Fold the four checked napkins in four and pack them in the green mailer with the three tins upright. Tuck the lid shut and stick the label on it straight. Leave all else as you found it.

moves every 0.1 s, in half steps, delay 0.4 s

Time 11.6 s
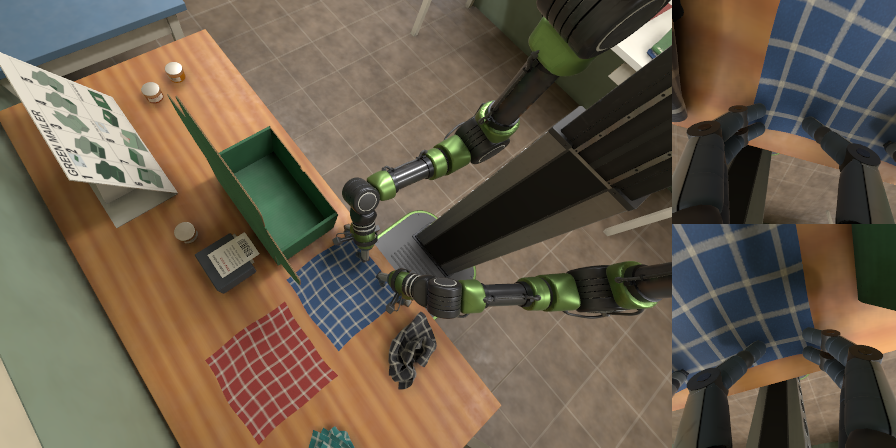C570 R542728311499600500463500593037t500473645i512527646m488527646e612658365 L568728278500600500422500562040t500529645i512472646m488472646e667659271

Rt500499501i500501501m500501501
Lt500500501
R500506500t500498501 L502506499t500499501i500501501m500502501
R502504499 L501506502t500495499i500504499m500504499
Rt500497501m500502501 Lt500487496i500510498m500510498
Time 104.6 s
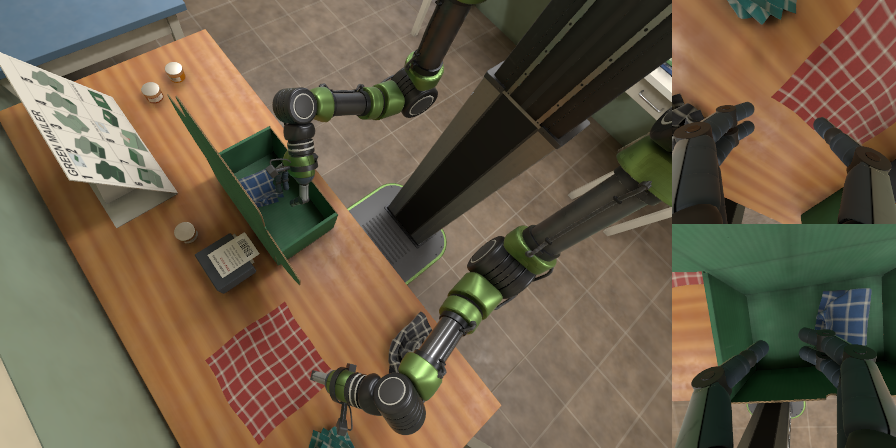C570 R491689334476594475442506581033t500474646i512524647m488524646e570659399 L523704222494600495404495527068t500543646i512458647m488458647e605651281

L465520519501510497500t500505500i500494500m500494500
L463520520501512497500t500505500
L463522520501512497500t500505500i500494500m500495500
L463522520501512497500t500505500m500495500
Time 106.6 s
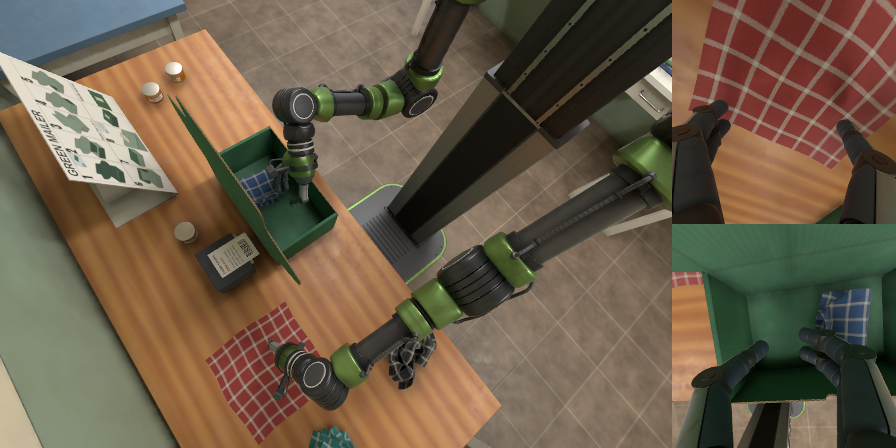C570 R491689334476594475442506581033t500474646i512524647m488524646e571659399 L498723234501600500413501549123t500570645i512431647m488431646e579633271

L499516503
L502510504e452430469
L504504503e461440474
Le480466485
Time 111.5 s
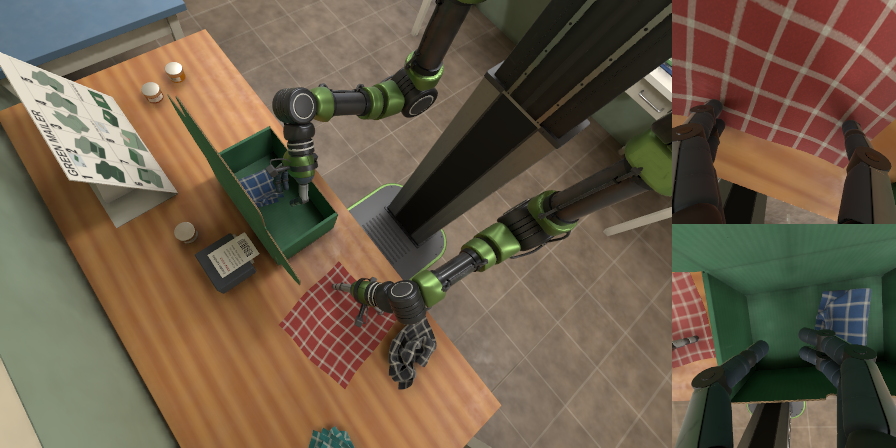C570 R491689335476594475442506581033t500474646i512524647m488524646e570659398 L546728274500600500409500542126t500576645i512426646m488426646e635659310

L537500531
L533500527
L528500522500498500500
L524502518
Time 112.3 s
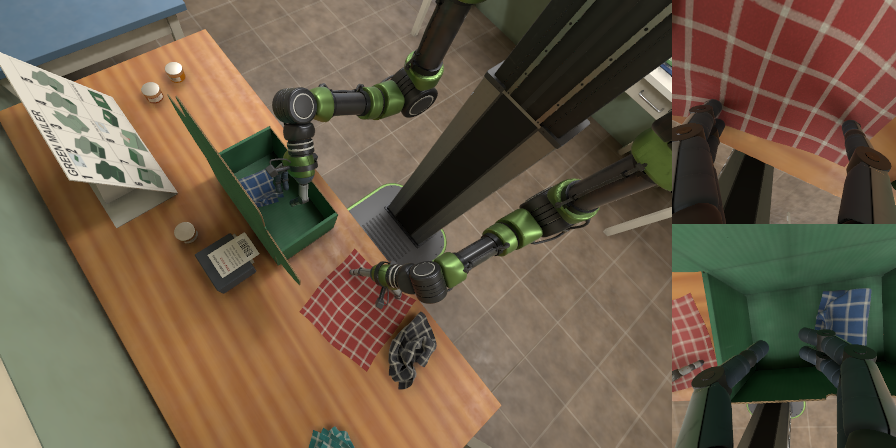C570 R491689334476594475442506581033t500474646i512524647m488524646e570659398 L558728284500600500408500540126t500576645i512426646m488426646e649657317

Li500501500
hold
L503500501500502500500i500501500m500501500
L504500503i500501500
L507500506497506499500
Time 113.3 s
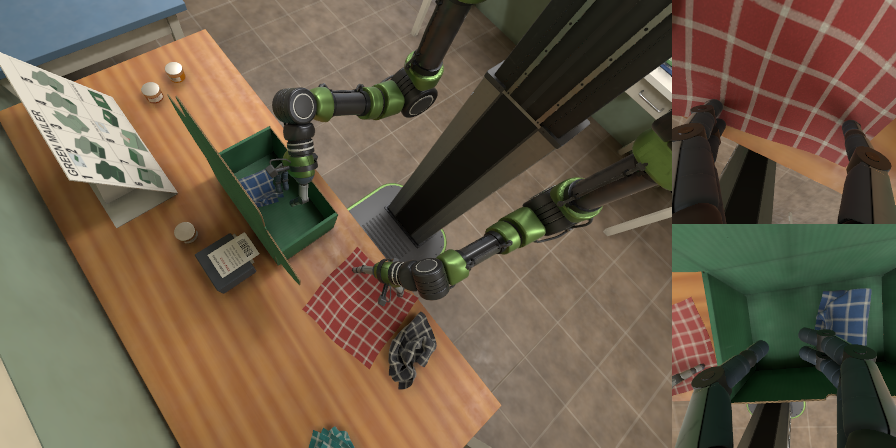C570 R491689334476594475442506581033t500474646i512524647m488524646e570659398 L560728285501600499409501542126t500576645i512426647m488427647e650657318

L521500521500512500500
L523500520500512500500m500499500
L521500521500512500500t500499501
L521500521500512500500
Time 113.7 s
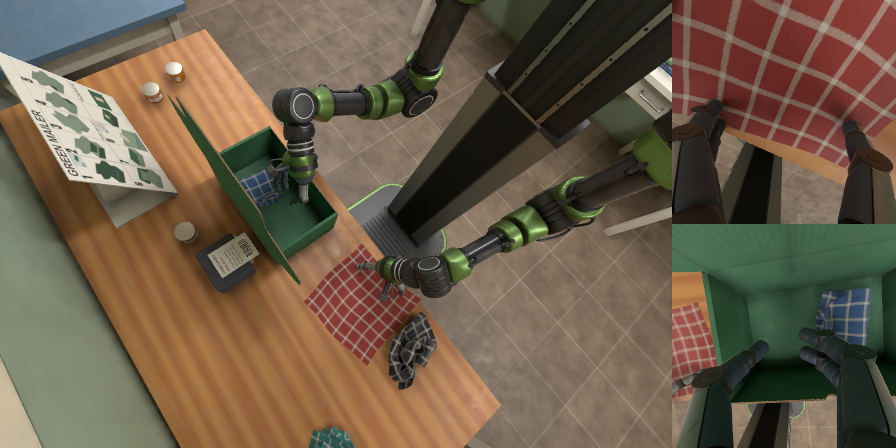C570 R491689334476594475442506581033t500474646i512524647m488524646e570659398 L562728287500600499412501548126t500575645i512427647m488427647e652656318

L521500521500512500500
L518500520500510500500
L517500516500510500500
L513502514
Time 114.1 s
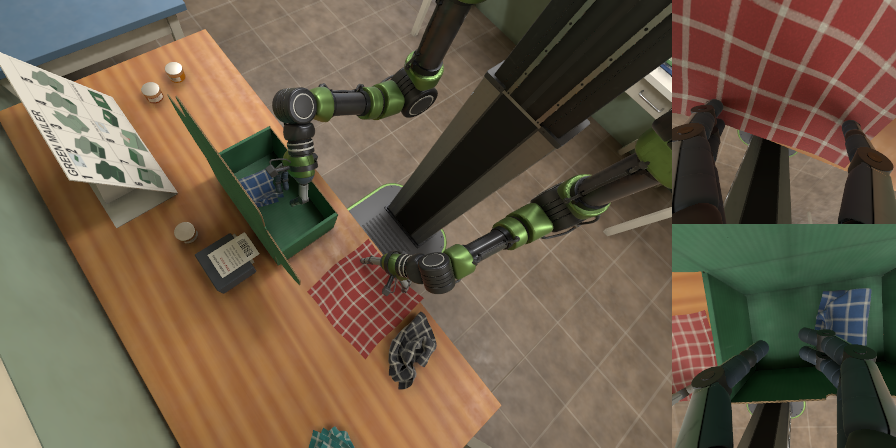C570 R491689334476594475442506581033t500474646i512524647m488524646e570659398 L565728291500600499416501554126t500575645i512427647m488425647e656655320

L511502510499506498500
Lt500499500
hold
hold
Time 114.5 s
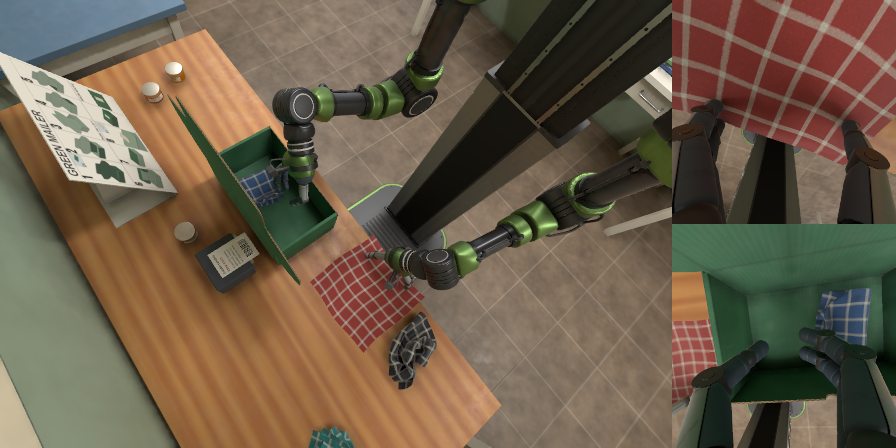C570 R491689334476594475442506581033t500474646i512524647m488524646e570659398 L568728294500600499419500558126t500575646i512427647m488425647e658654321

L501500502500500500500
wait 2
Ri500501500m500501500
Rt500493502i500507502m500507502
Rt500477504i500523504m500523504
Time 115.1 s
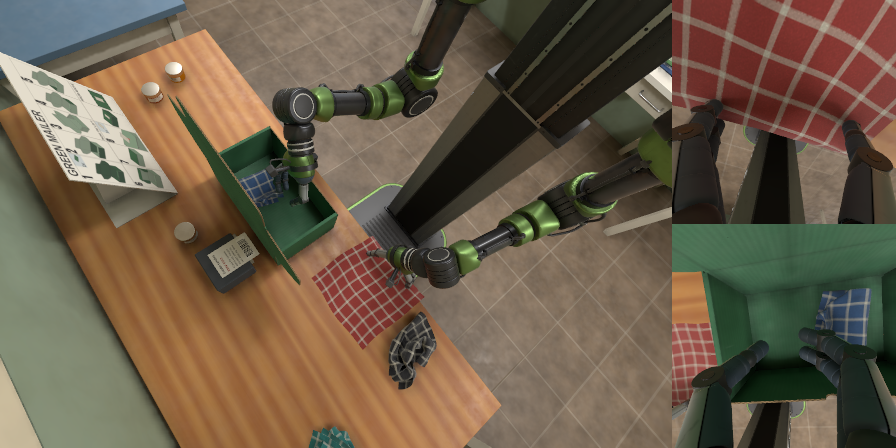C570 R491689334476594475442506581033t500474646i512524647m488524646e570659398 L569728294500600499420500559126t500575645i512426647m488425647e659654321

Rt500461502i500537502m500537502 L502500499
Rt500460499i500538499m500538499
Ri500528497m500528497
Rt500485496i500517496m500517496
Rm500508498
hold
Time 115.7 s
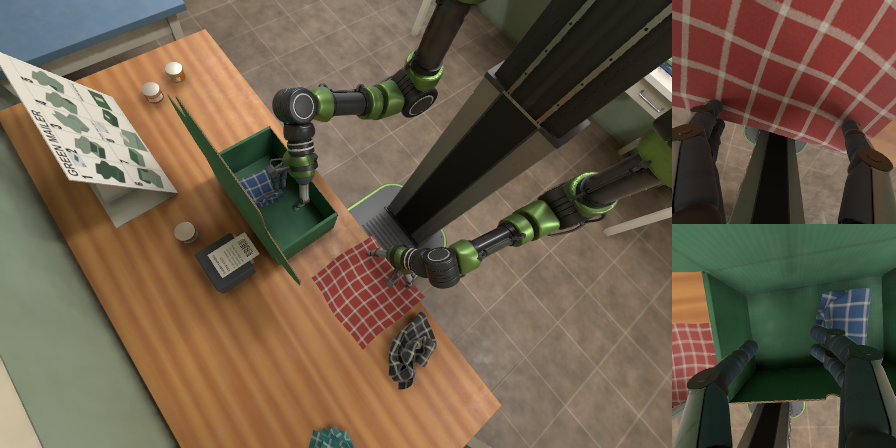C570 R491689334476594475442506581087t500447650i512551651m488551651e570659398 L569728294500600499420500559126t500575645i512426647m488425647e659654321

R504498500t500501500i500501500m500501500 L501498502t500497501i500501500m500502500
R511492495499494507500t500505502i500496501m500496501 L501482502497506504500t500492503i500506502m500506502
R518484491499488512500t500503500i500496500m500497500 L503464501494514507500t500484505i500512504m500512504
R526476485498480519500t500503500i500496500m500496500 L503446501490522511500t500473506i500521505m500521505
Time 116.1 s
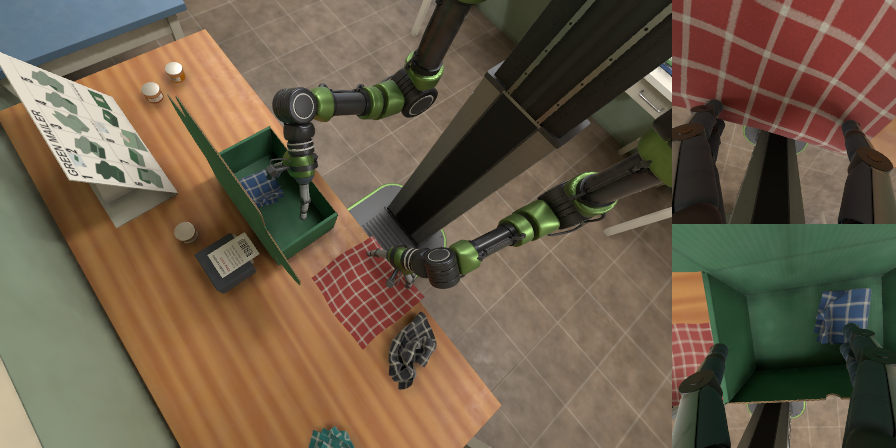C570 R491689335476594475442506581126t500426646i512573647m488573647e570659398 L569728294500600499420500559126t500575645i512426647m488425647e659654321

R532472483497476521500t500506502i500496502m500496502 L504438503488528512500t500472504i500522504m500522504
R532474483497476521500t500501499i500498499m500499499 L504438503488526512500t500510495i500494496m500493496
R528476484498480519500t500504501i500496501m500497501 L503446501490522511500t500517494i500489495m500489495
Rt500517503i500486502m500487502 L503464501494514507500t500513496i500491497m500491497
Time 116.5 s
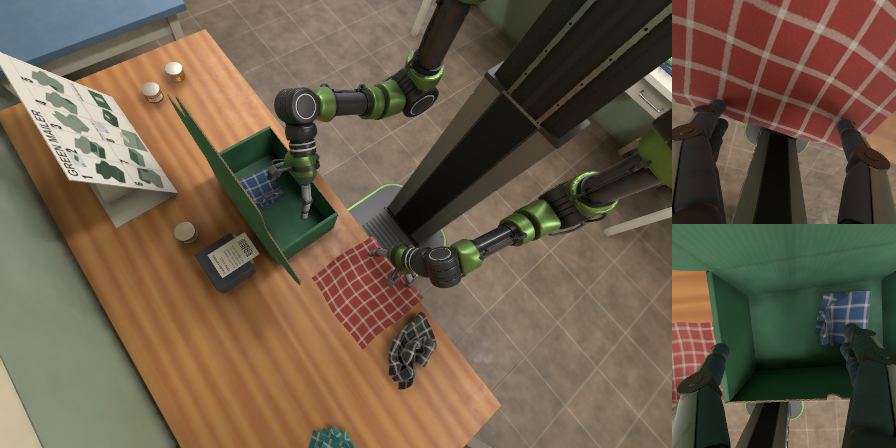C570 R492688333473593474439504579124t500429646i512570647m488570647e572659399 L569725294498600498422500563114t500565649i512434649m488433649e661653322

R509492496498494505500t500501499i500501499m500500499 Lt500488501i500509501m500509501
Rt500509501i500493501m500493501 Lt500500499i500501500m500499500
Rt500492497i500506498m500505498 Lt500507498i500495499m500496498
Lt500511497i500492498
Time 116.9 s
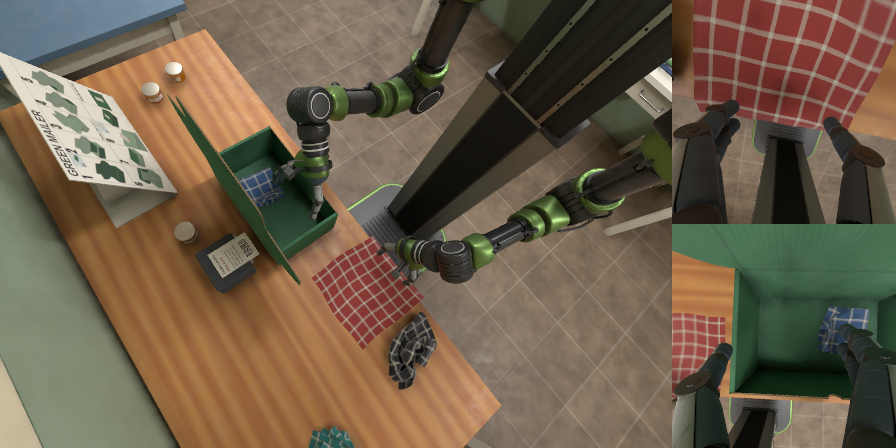C570 R497684330466589469429497571117t500433647i512566648m488567648e575658402 L569715294490599492432499573110t500564647i512437648m488436648e664652323

Rm500504498
hold
hold
B494506500
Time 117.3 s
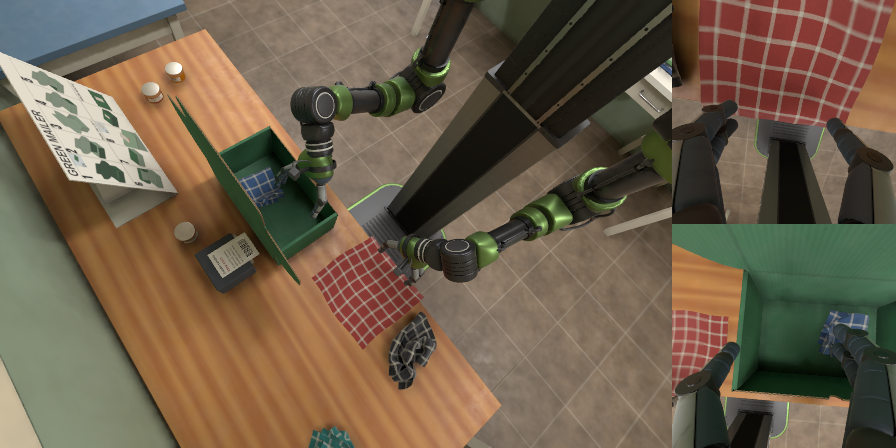C570 R498683330465588468428497569107t500438647i512562648m488563648e576658402 L569714294489599492434499575110t500564647i512437648m488436648e664652323

B484516500
B473527501
B465535501
B460540501
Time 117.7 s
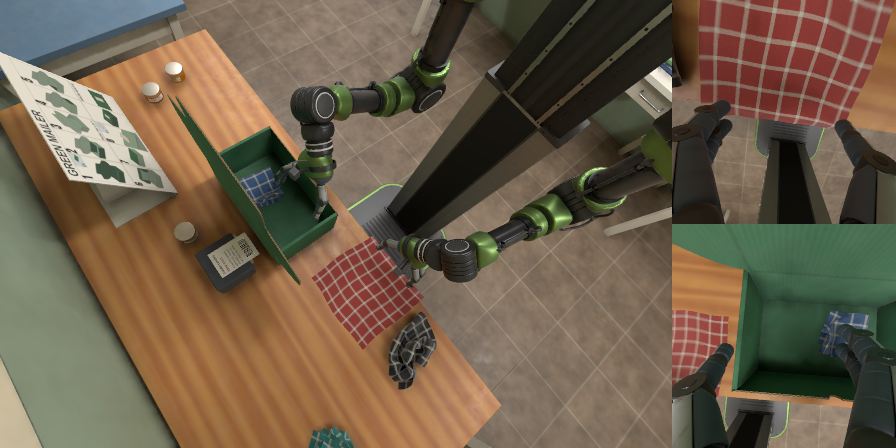C570 R498683330465588468428497569115t500433646i512566647m488566647e577658402 L569714294489599492433499575116t500567645i512434647m488434647e665652323

B458542501
B460540501
B466534500
B476525500
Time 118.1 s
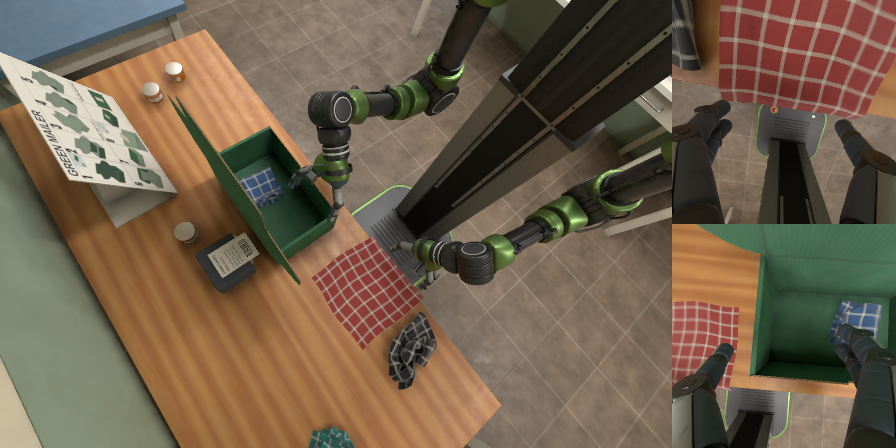C570 R514683327466588468428497569115t500433646i512566647m488566647e596658399 L585714292489599492433499574116t500567645i512434647m488434647e684652321

B486514500
hold
hold
hold
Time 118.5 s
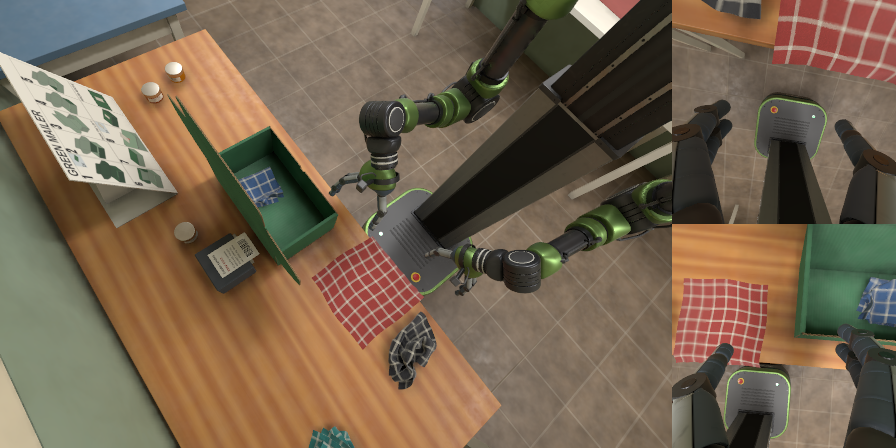C570 R538683324465588468428497569115t500433646i512566647m488566647e616658396 L609714288489599492433499574116t500567645i512434647m488434647e704652317

hold
hold
hold
R510502502501496506500t500501500i500499500m500498500 L503500501495506503500t500498500i500501500m500501500
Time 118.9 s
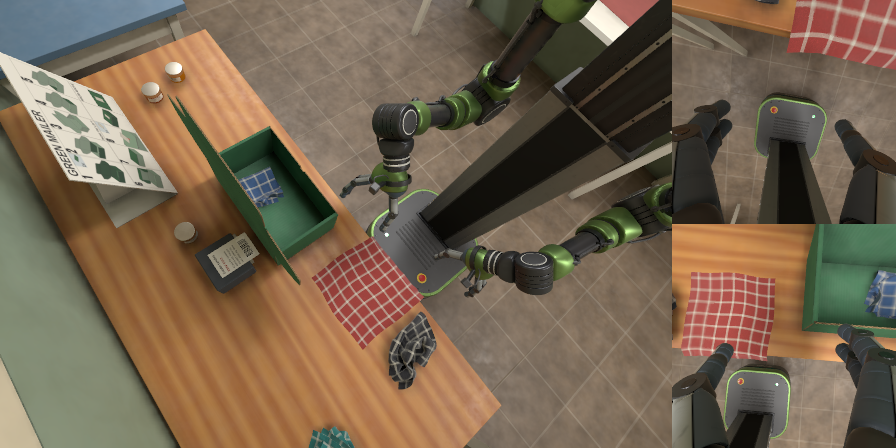C570 R539683324465588468428497569115t500433646i512566647m488566647e617658396 L611714288489599492433499574116t500567645i512434647m488434647e706652317

R513508505502492513500t500508502i500494502m500493502 L497504499489512505500t500492502i500505501m500506501
R517514508504488518500t500503500i500498500m500498500 L496506500481518507500t500498500i500501500m500502500
R521516508503486521500t500510501i500492501m500492501 L496506500477522508500t500488502i500509502m500509502
R527518510505482524500t500499499i500500499m500499499 L497506499476526509500t500499499i500501499m500502499
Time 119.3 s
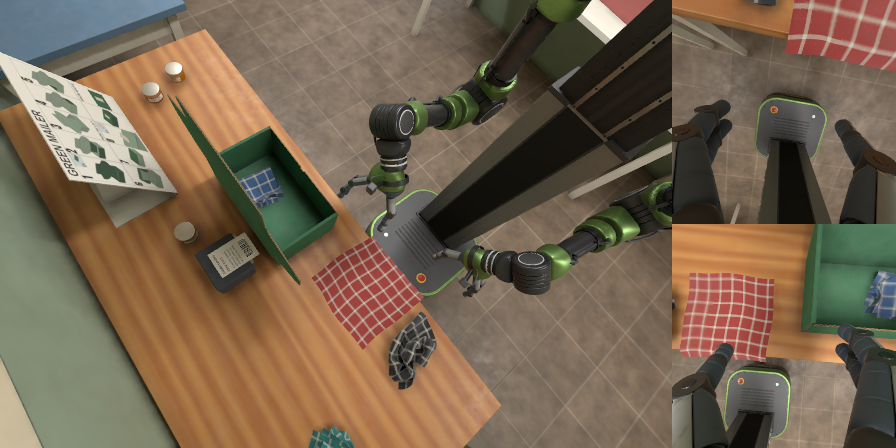C570 R540683323465588468428497569115t500433646i512566647m488566647e618658396 L611714288489599492433499574116t500567645i512434647m488434647e706652317

R531520510504482527500t500502499i500498499m500497499 L497508499474528510500t500498499i500503499m500503499
R534522511505480529500t500501499i500498499m500498499 L496510497472530511500t500500499i500501499m500502499
R534522511506480531500m500496499 L495510498470532512500t500497500i500503500m500504500
R534524511506478531500t500504500i500496500m500496500 L495510498468534513500t500496500i500504500m500505500
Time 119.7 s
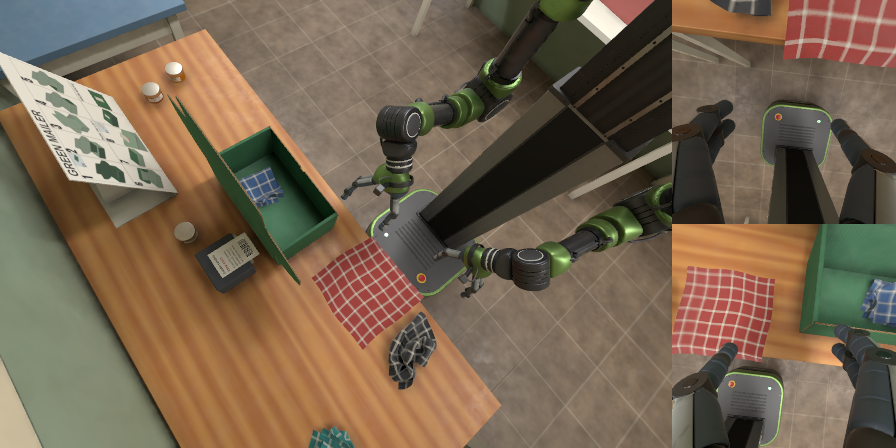C570 R542685324459585467424489564102t500441647i512560648m488560647e623657400 L610715288484597483441504581102t500559647i512439648m488440648e709651316

R532526511506478532500t500504500i500495500m500495500 L495512498467534514500t500496500i500504500m500505500
R534528511505476533500t500504500 L495512498467534514500t500496500i500504500m500505500
R534528511505476533500t500504500i500495500m500495500 L495512498467534514500t500496500i500504500m500505500
R534528511505476533500t500504500i500495500 L495512498467536514500t500496500i500504500m500504500
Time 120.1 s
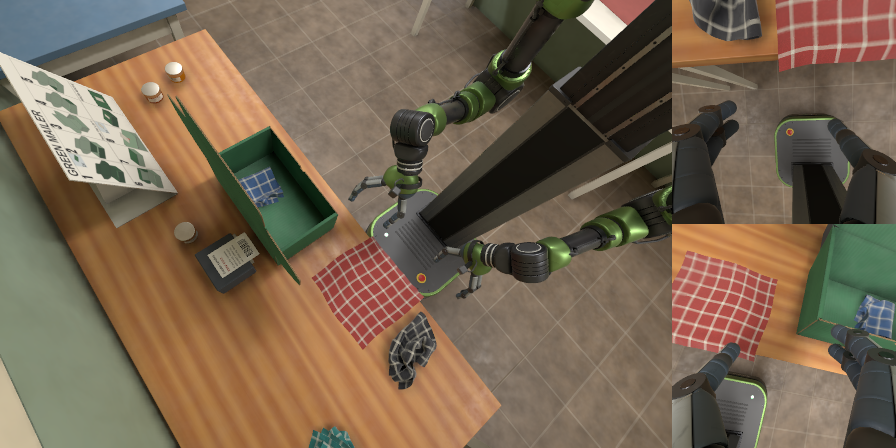C570 R547689326449578464421474555098t500442646i512558647m488556646e631655407 L609717287474592471455515588098t500557646i512442647m488443647e713650314

R531530510506478532500t500504500i500495500m500495500 L494514496467536514500t500496500i500504500m500505500
R529530506506478532500t500504500i500495500 L494514496467534514500t500496500i500504500
R527532505506478532500t500504500i500495500m500495500 L494514496468532513500t500496500i500505500m500505500
R523532502506478531500t500504500i500495500 L494514496470532512500t500496500i500505500
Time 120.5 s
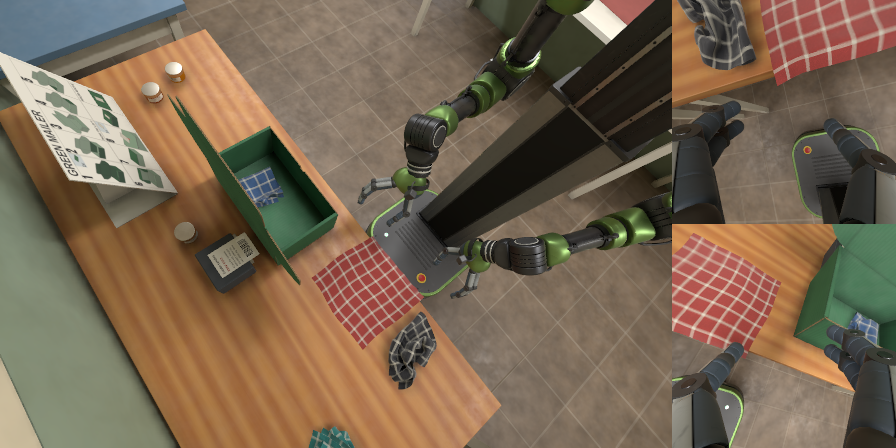C570 R553693327441569459420457543088t500447646i512553647m488551646e637651416 L608718286461583461472530591088t500553646i512446647m488449647e717648312

R521532501505480529500t500504500i500495500m500495500 L494514496469530510500t500496500i500505500m500505500
R518534500508484527500t500504500i500496500 L494514496468526506500t500496500i500505500
R516536497511486528500t500504500i500495500m500495500 L494516496465520501500t500495500i500505500m500505500
R515540495513488527500t500504500 L491516495464518499500i500505500
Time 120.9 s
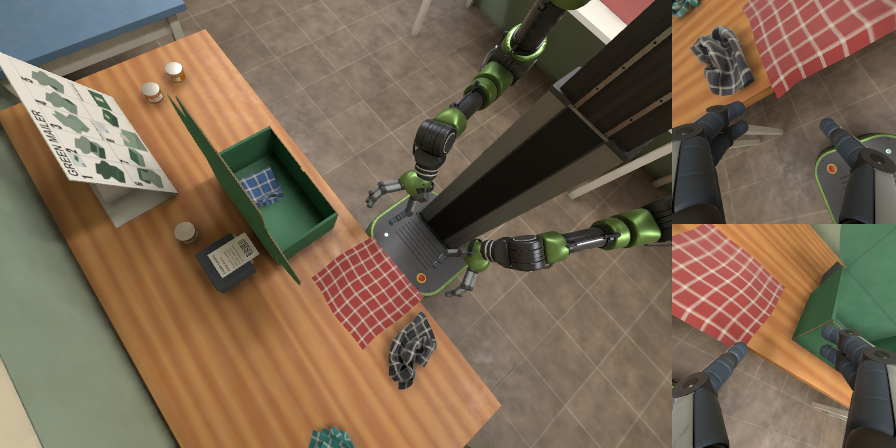C570 R557698328434559453425441531079t500451646i512547647m488547646e638647424 L606720285446572455487545588079t500548646i512451647m488454647e719647311

R514544493514488529500t500505499i500496500m500496500 L491518495463516497500t500495500m500504500
R514548493514488529500t500516498i500488499m500488499 L490518494462516498500t500484498i500512499m500512499
R516550492513488532500t500505500i500495500m500495500 L491520495459516497500t500495500i500505500m500505500
R516552492512488530500t500504500i500496500m500496500 L491522495459516497500t500497500m500503500
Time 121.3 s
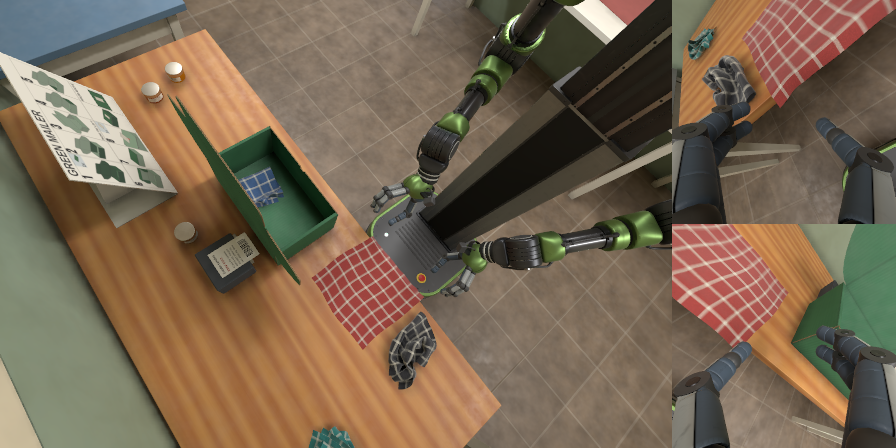C570 R560704328430550449434428521069t500456646i512542647m488542646e634646430 L605723285437561451497561579069t500543646i512457647m488458647e720647307

R515552490512488530500t500505500i500495500m500495500 L489522496461516496500i500502500m500501500
R515554490514488529500t500501500i500499500m500499500 L488520494462516498500m500501500
R515554490514488529500t500502500i500498500m500498500 L490520494463514497500t500497500i500504500m500503500
R514552491513490527500t500502500i500498500m500498500 L491520495463514497500t500496499i500502500m500502500
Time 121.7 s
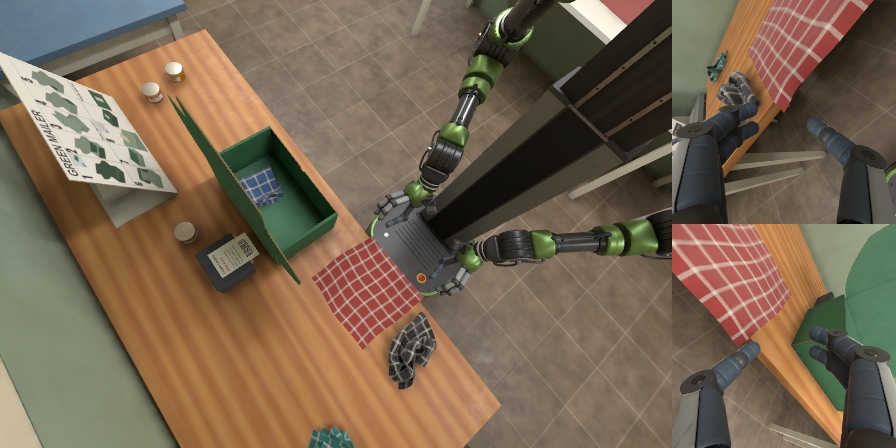C570 R563712327425542448446417510051t500466645i512534646m488534646e625647433 L603726283433550445505577564051t500533645i512465646m488466646e718648300

R513550490512490525500i500497500m500497500 L491520495466514498500t500489498i500507499m500507499
R512546492511490523500t500505500i500496500m500496500 L491518495468514498500t500498500i500501500m500501500
R512544492510492522500t500502500m500498500 L493518494471512498500t500491498i500508499m500508499
R511542495509492520500t500505499i500496499m500497500 L494516496472510498500t500500501i500502501m500502501
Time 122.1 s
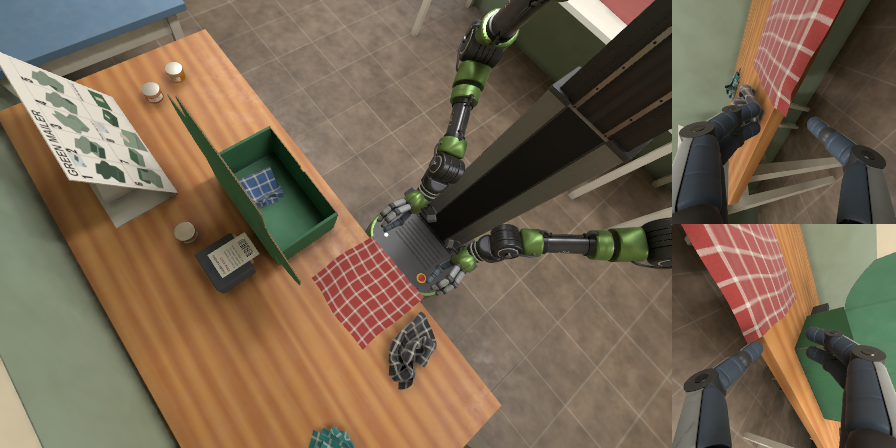C570 R565721325423533446461408501047t500468645i512532646m488532646e616649431 L602729282428538442511589544050t500534646i512467646m488467646e713650295

R510536493509494518500t500512497i500490498m500491498 L496514495475510499500t500495500i500504500m500504500
R509530496508494516500t500500501i500499500m500499500 L495510498479508499500t500487497i500510498m500510498
R506522495506494513500t500508498i500493499m500493499 L496508497484506499500t500498500i500503500m500502500
R504514498t500496502i500502501m500501501 Lt500492497i500509498m500508498
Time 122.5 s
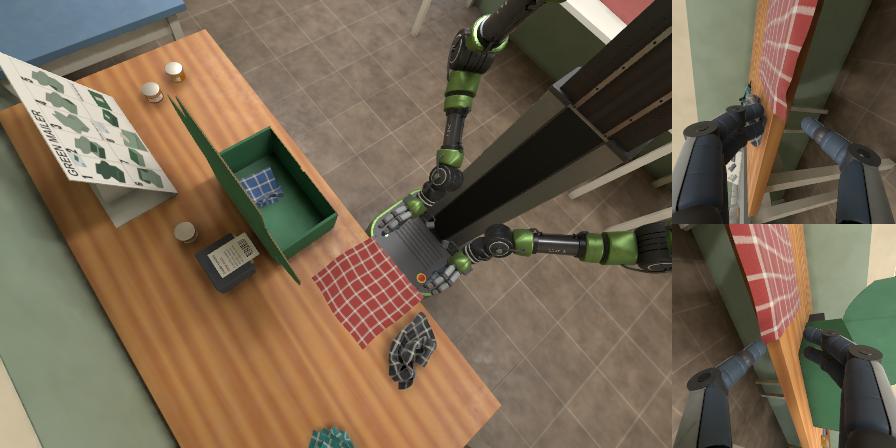C570 R567728324422525443474404493040t500472645i512528646m488529646e610652426 L600732282424528441515595526037t500526644i512472646m488472646e709652294

Ri500501501m500500501 L500504500496502500500t500508502i500497501m500497501
Li500497501m500497501
hold
Lt500503501
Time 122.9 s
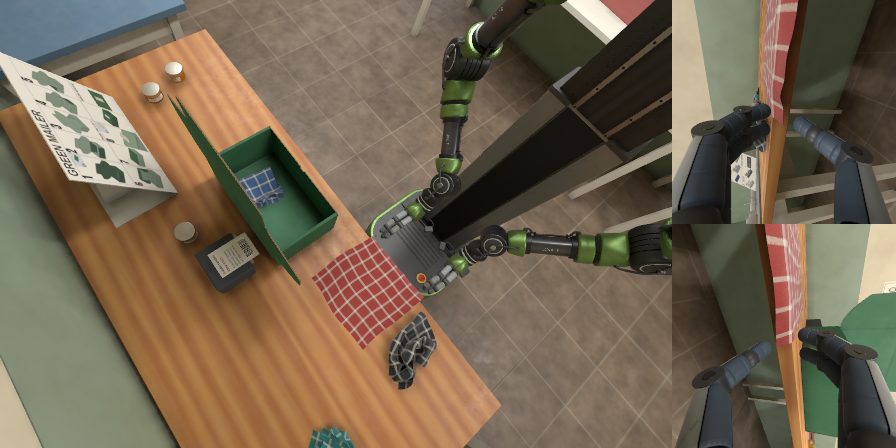C570 R568733323422521441483402488028t500478644i512522645m488523645e608653423 L599734281422522442517598514024t500519643i512478646m488478645e706653293

hold
hold
hold
R498502501 L497498499
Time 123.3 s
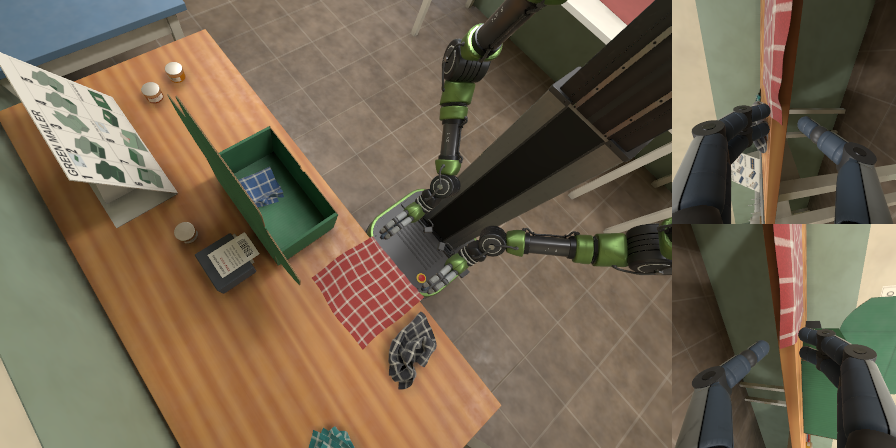C570 R568734323422521441484402488033t500475646i512524647m488524646e608653422 L599734281421521442517598513033t500526645i512476646m488476646e706653293

hold
hold
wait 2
R493502494 L492502497
R486502489 L485502492
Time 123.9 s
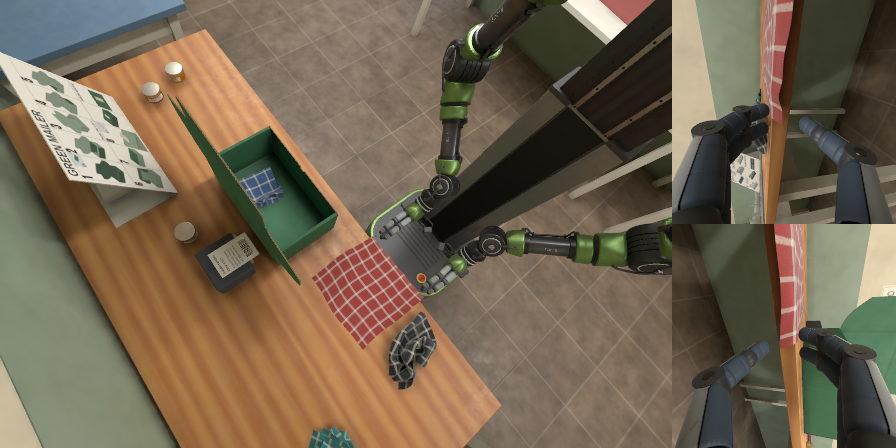C570 R568734323422521441483402488033t500475646i512524647m488524646e608653422 L599734281421521442517598513033t500526645i512476646m488476646e706653293

R477502484 L475502485
R473504480 L472502482
R470504479 L471504481
R472504478 L472504482
R476502482 L475502485
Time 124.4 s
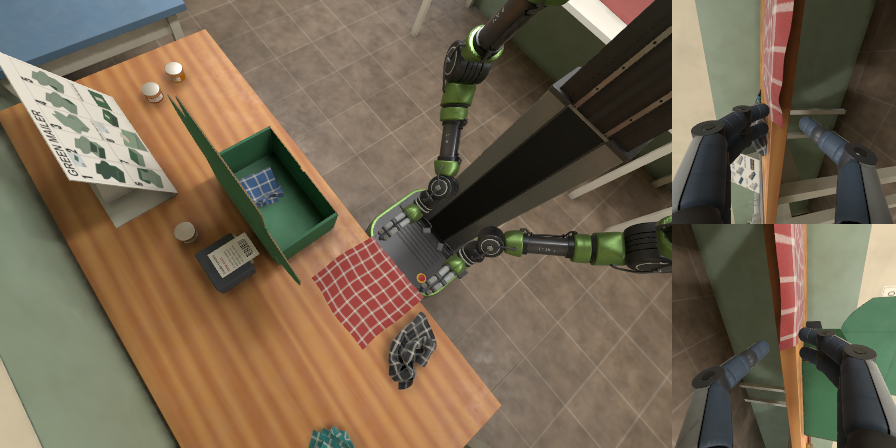C570 R566734321422520441484402488033t500475646i512524647m488524646e610654421 L597734280421521442517598513033t500526645i512476646m488476646e705654295

R483500488t500501500 L481502489t500498500i500502500m500502500
R490498494t500504499i500497500m500498500 L490500494t500497500
R496496497t500504500m500497500 L496496497i500503500m500503500
R500492500t500502500i500498500m500499500 L500492500m500501500
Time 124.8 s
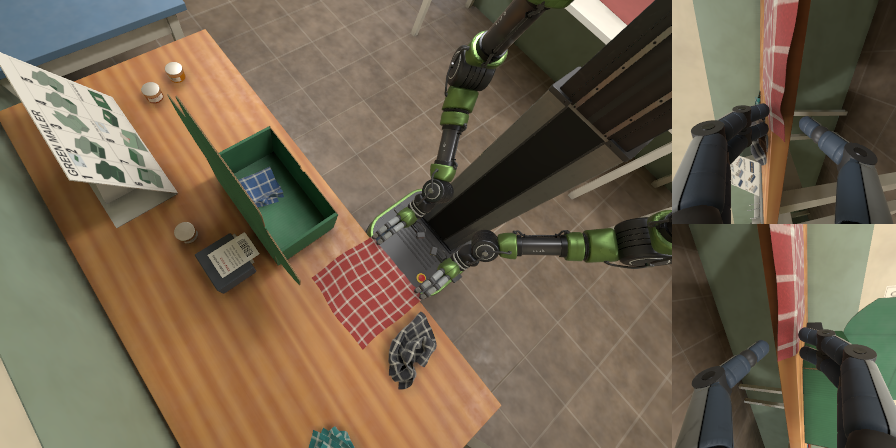C570 R561735318422520441484402488033t500475646i512524647m488524646e612655417 L592735277421521442517598513033t500526645i512476646m488476646e701655298

R502490499t500505499i500496499m500496499 L500488500t500495499i500504499m500504499
R503488501t500501500i500499500m500499500 L501488502t500500501i500501500m500499500
R502488499t500503499i500498499m500498499 L501488502t500497500i500502500m500502500
R501488502t500502501i500498501m500498501 L503488501i500502501m500502501
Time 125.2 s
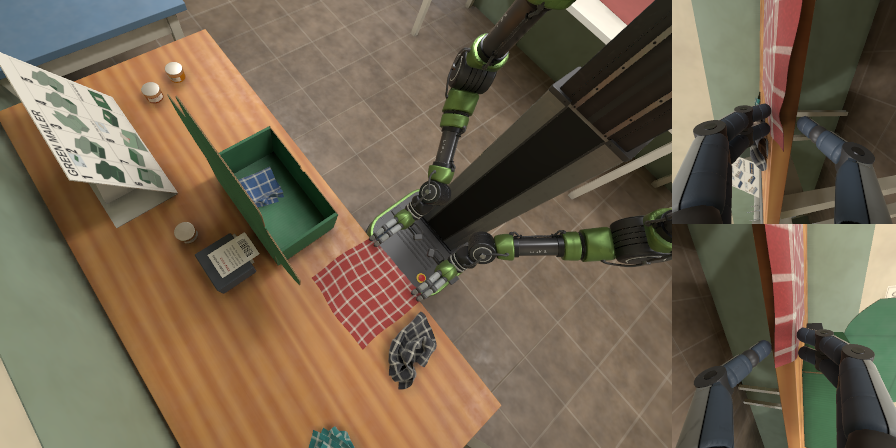C570 R560734317422521441483402488027t500478645i512522647m488522646e613655416 L590735276421521442517598513028t500523645i512478646m488478646e701655299

R501490502t500504501i500496501m500496501 L503490501t500495500i500504500m500504500
R501490502 L503490501t500499500i500505500m500504500
R502490499t500505500i500495500m500495500 L501490502i500505500m500505500
R500492500t500506500i500494500m500494500 L501490502i500505500m500504500
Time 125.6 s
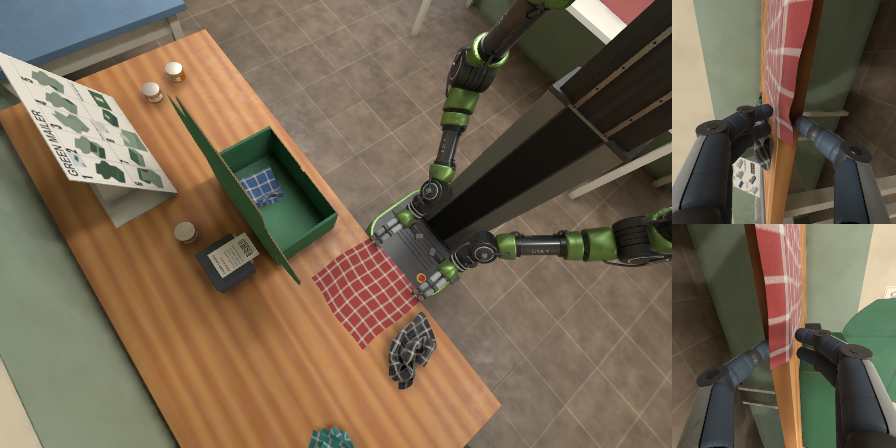C570 R560733317422521441483402488023t500481645i512520646m488520646e613655417 L590733276421521442517598513025t500522646i512480646m488480646e702655299

R500494500i500494500m500494500 L502494499i500505500m500504500
Rt500502499i500498499m500499499 L502496499m500505500
Rt500506497i500496498m500496498 Lt500497499i500501500m500501500
Rt500503500i500499500m500498500 Lt500493498i500503499m500503499
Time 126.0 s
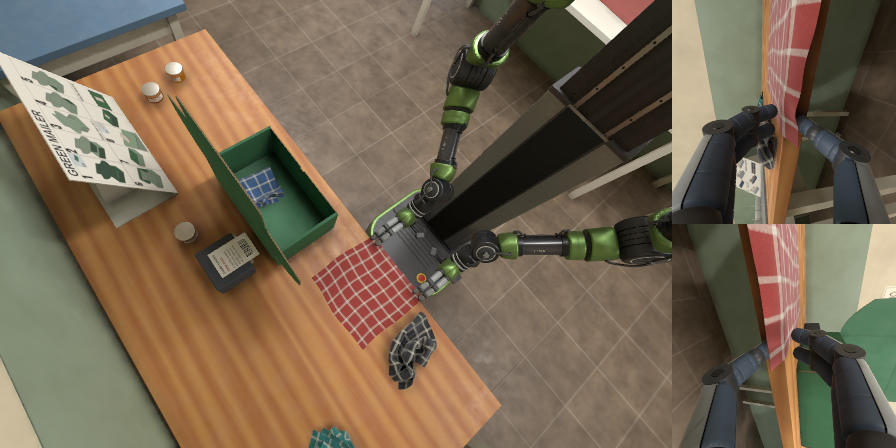C570 R560731317422521441483402488014t500484646i512515647m488515647e613654418 L591731276421521442517598513019t500521646i512486647m488484646e703654299

Rt500504500i500496500m500497500 Lt500495500i500505500m500505500
R500498500t500503501m500497501 Lt500496500m500504500
Rt500505500i500495500m500496500 L501498502t500497501i500504501m500504501
Rt500505500i500496500m500496500 Lt500496500i500505500m500504500
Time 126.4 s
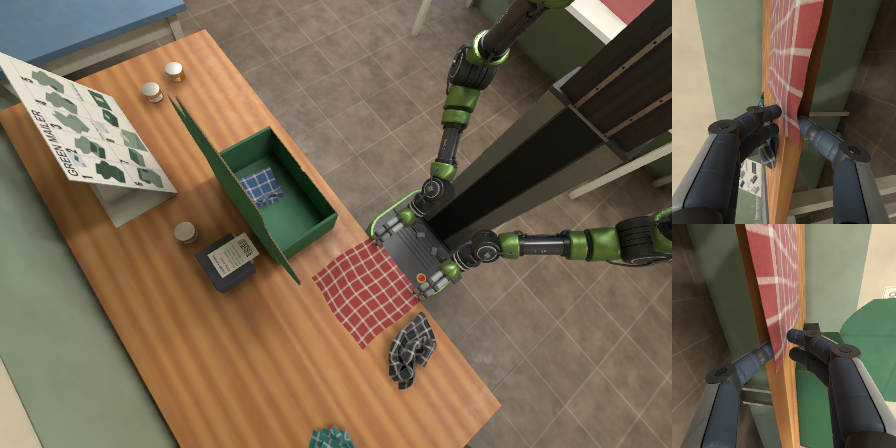C570 R560731317422521441483402488005t500489645i512511646m488511646e613654419 L591731276421521442517598513013t500518645i512489646m488488646e703654299

Rt500506499i500496500m500495500 Lt500496500i500505500m500505500
Rt500506499i500495500m500495500 Lt500495500i500506500m500505500
Rt500507499i500495500m500495500 Lt500496500m500505500
Ri500495500m500494500 Lt500495500i500504499m500505500
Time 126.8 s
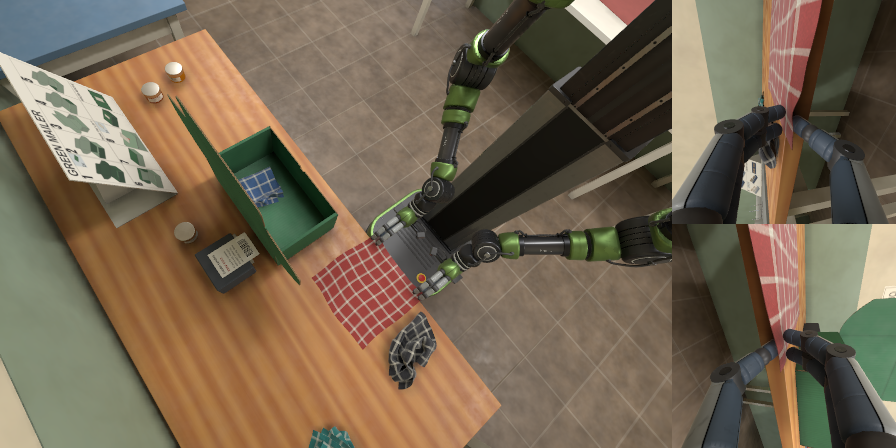C570 R561731317422521441483402487000t500491646i512507646m488508646e613654419 L591731276421521442517598513003t500513645i512494647m488492647e703654299

Rt500506497i500496498m500496498 Lt500494499
Rt500510496i500493497m500493497 Lt500493499
Rt500514493i500490495m500490495 Lt500496499i500505498m500503499
Rt500514494m500491496 Lt500493497i500508497m500506498
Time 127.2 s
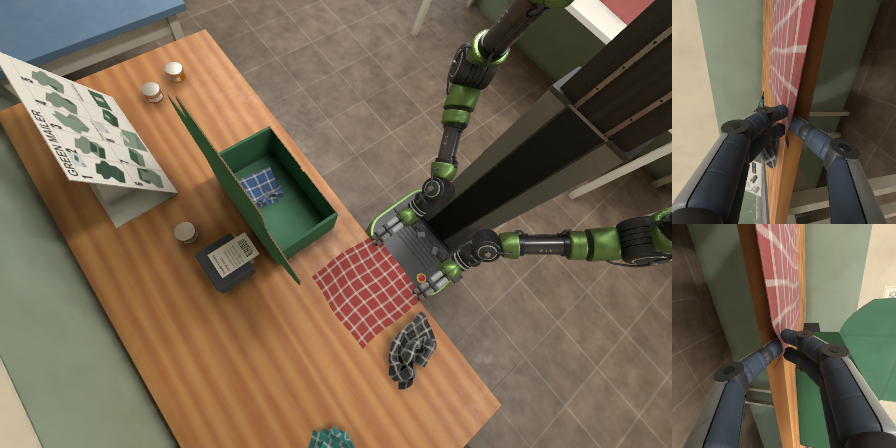C570 R561731318422521441483402487000t500492647i512505648m488505648e613654419 L591730276421521442517598513000t500512646i512496648m488497647e703654299

Lt500490495i500510495m500508496
L496500497t500488495i500511495m500509496
Lt500488495
Lm500508496
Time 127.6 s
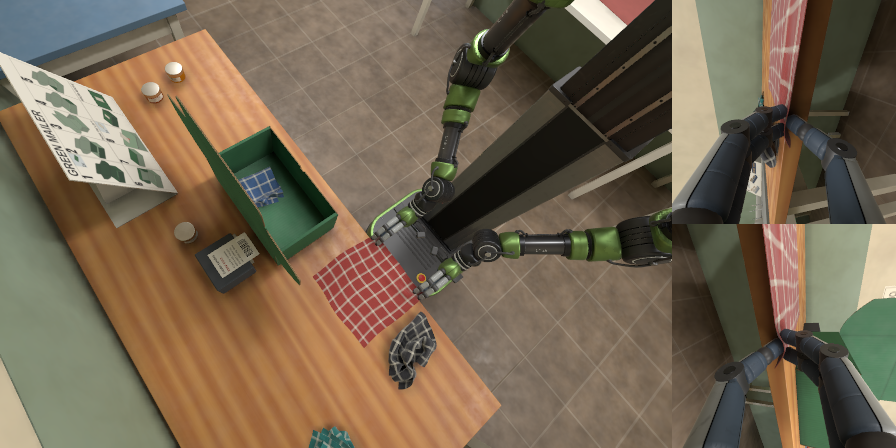C570 R561731318422521441483402487000t500493647i512504647m488504647e613654419 L591731276421521442517598513000t500511647i512496648m488498648e704654299

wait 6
R499488498502500499500 L497492499499500498500
R501478497 L498482501501500497500
R502468499503502496500 L501470502502500495500
R500462500505502496500 L501462502502500495500
R497452499506502493500 L497450499504500494500
R491440495506500493500 L493440494504500494500
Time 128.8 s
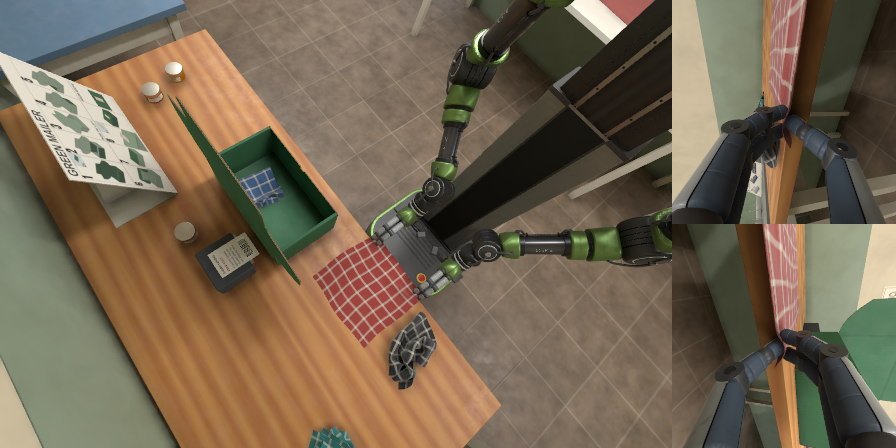C570 R561729317422522441483402487000t500493646i512504647m488504647e613654420 L591729277422522442517598513000t500510646i512497648m488499647e704654298

R481426487506500493500 L483424488506500493500
R474418482506500493500 L476420482506500493500
R479438483 L480438485
R487464491
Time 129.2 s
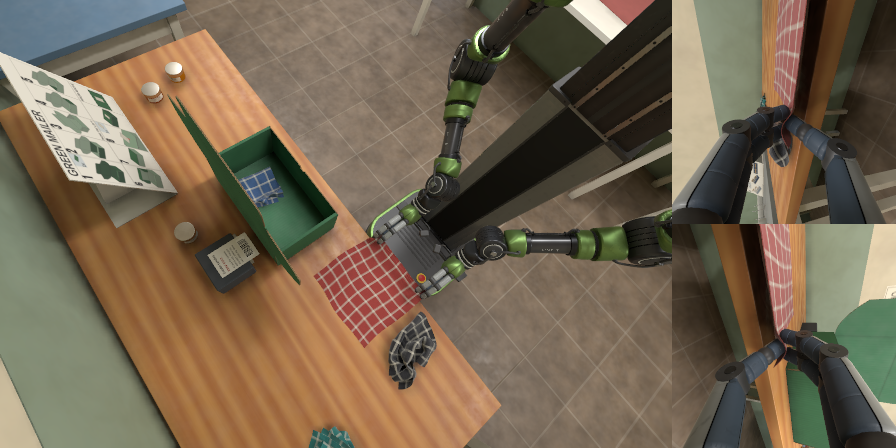C570 R560722317422526443479403484000t500494646i512504647m488504647e614653422 L590722276422526443521597515000t500510646i512497648m488499647e707653299

L496488497
R498496501500500500500
hold
hold
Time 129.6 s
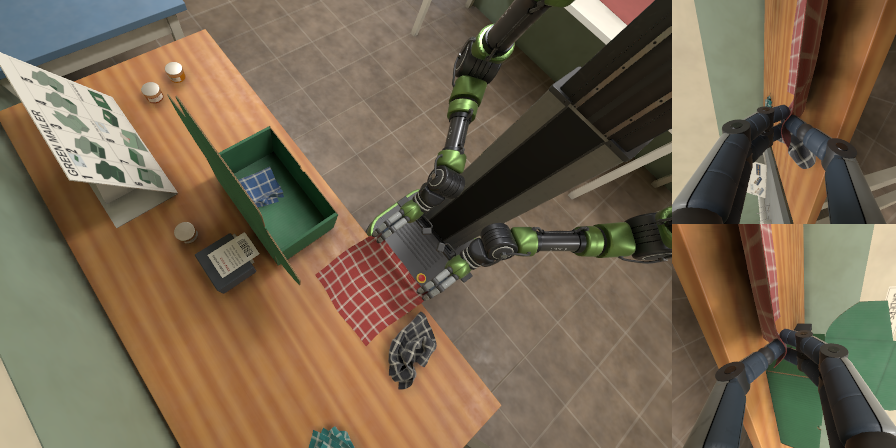C570 R557712314423530443476405482000t500494646i512504647m488504647e617653422 L587712274423530443524595518000t500510646i512497648m488499647e708653301

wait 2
R489472490503500496500 L489470492503500496500
R478440482504500494500 L476440482506500493500
R467410472506500490500 L464410475506500490500
R464398471508502489500 L458398471508500489500
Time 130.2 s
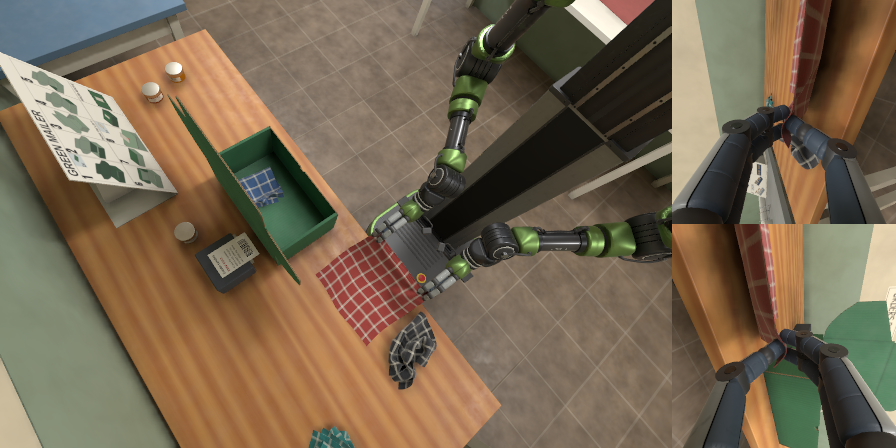C570 R557711314423530443476405482000t500494646i512504647m488504647e617653423 L587711274423529443524596517000t500510646i512497648m488499647e708653301

R467394472507504488500 L457394470508502489500
R470396474506506488500 L459396471506506490500
R475398479506508488500 L462398471506508490500
R477400480506508488500 L465398472505510491500
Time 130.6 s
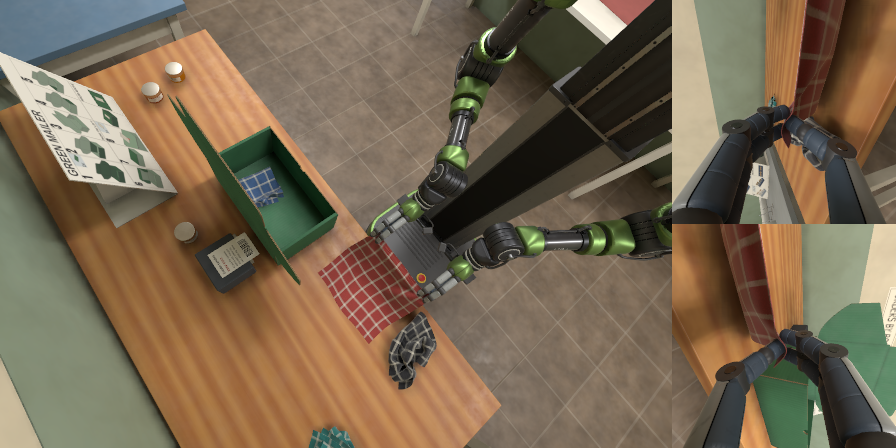C570 R552700311425535444472406479000t500494646i512504647m488504647e619654419 L582700271425535444528594520000t500509646i512498648m488499647e705654304

R479404483506510488500t500512495 L466404474505510491500
R482412484505510487500 L466412474505512491500
R486428489507512486500 L466430474506512490500
R491446491506512484500 L467446473508514489500
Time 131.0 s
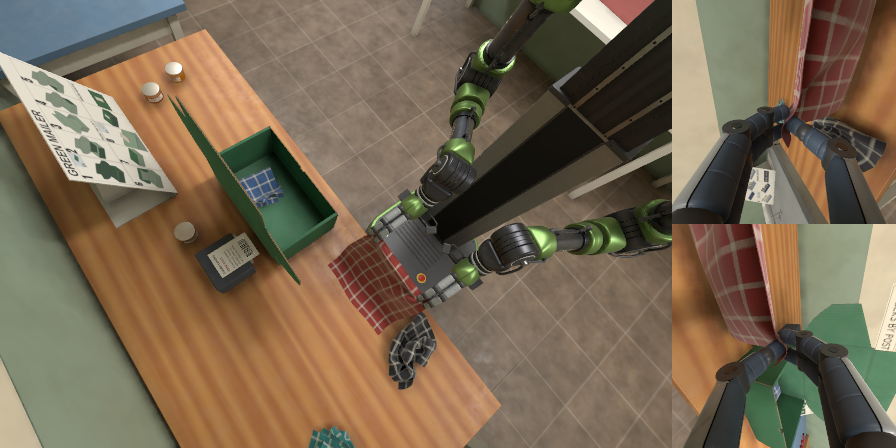C570 R547683307426542448465409477000t500494646i512504647m488504647e617656410 L576683266425542449535591523000t500509646i512498648m488498647e695656306

R500466496500516482500 L466466474505520491500
R508480498495520480500 L467478476502526495500
R518488500490524478500 L467488476499532498500
R528490502489526477500 L466492479500538500500
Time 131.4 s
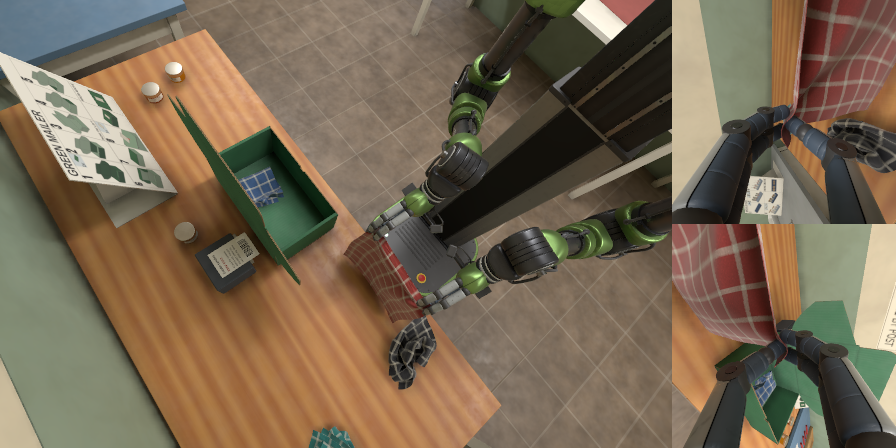C570 R545670305426550455456414476000t500494646i512504647m488504647e612658399 L570670262424548456541588524000t500509646i512498648m488498647e683658304

R535492503485528474500 L464494480500542500500
R537494503484530472500 L465496481500544500500
R538496500484532470500 L465496483500544500500
R538496500484532472500 L466498485500544500500
